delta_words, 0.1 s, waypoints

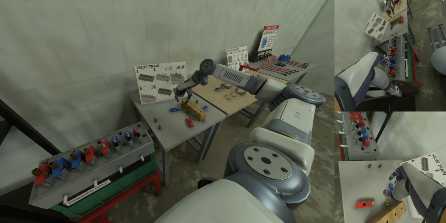R 87 372 538, -1 100 1, -97 -1 23, 20, tips 15 22 125, 15 71 125, 6 43 74, -10 40 66, -22 39 60. L -449 228 9, 0 100 1, -50 1 -87, 96, tips 15 12 123, 21 -106 124, 4 -106 125, -13 -107 122, -28 -104 102. Base. Head -40 40. Camera 548, 0 64 76, 100 0 0

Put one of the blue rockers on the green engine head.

R right 69 away 46 cw 9 close 1t500500500i500500500m500500500r500500499l500500500 L away 1 B500500500 E501500
